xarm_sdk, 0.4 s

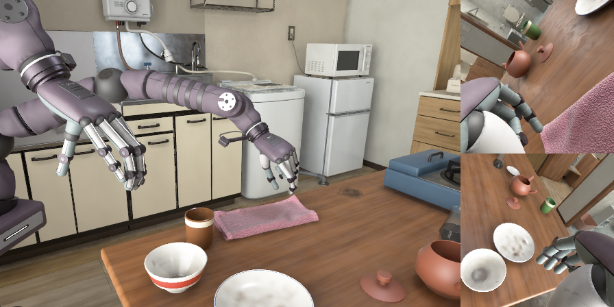R 576 -76 243, 0 0 -100, 100 0 0, 114, tips 15 -24 137, 21 109 141, 4 109 141, -13 110 136, -28 111 118. L 838 341 74, 31 13 -94, -72 68 -14, 26, tips 15 -12 139, 15 -71 140, 6 -35 80, -9 -32 70, -22 -32 62. Camera 893 -524 442, -22 93 -30, 97 23 1
right.set_servo_cartesian([575.9, -75.7, 243.5, -179.9, 0.1, 90.0])
right.set_gripper_position(850)
right.move_thumb(15.1, -24.4, 137.4)
right.move_index(21.1, 109.2, 140.6)
right.move_middle(3.9, 109.5, 140.5)
right.move_ring(-12.5, 110.0, 135.9)
right.move_little(-28.1, 111.1, 118.1)
left.set_servo_cartesian([838.1, 341.5, 73.7, -171.3, 17.6, -130.6])
left.set_gripper_position(194)
left.move_thumb(15.2, -12.3, 139.3)
left.move_index(15.0, -71.4, 140.4)
left.move_middle(6.1, -35.4, 79.8)
left.move_ring(-8.9, -32.2, 69.9)
left.move_little(-22.4, -31.7, 62.5)

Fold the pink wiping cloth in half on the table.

right.set_servo_cartesian([576.0, -76.0, 243.4, -180.0, 0.0, 90.1])
left.set_servo_cartesian([830.5, 335.7, 75.6, -171.4, 17.4, -130.6])
left.set_gripper_position(187)
left.move_thumb(15.2, -13.3, 139.3)
left.move_index(15.1, -71.5, 140.3)
left.move_middle(6.0, -35.7, 79.5)
left.move_ring(-9.0, -32.0, 69.3)
left.move_little(-22.0, -31.4, 61.8)
